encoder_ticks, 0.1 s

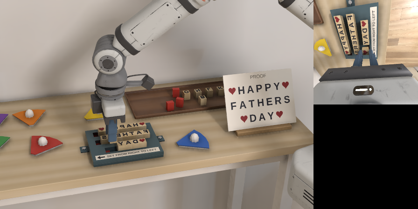R joints -53 48 84 -9 46 162, 467 490 67, 12 -3 -99, -97 23 -13, 19. Torso joints 497. Base. Camera -492 886 743, 76 -41 -50, -47 -88 1
1450,2596,2999,1943,2567,3892,19,497,0,0,2048

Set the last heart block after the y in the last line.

1450,2607,2999,1941,2556,3894,0,497,0,0,2048
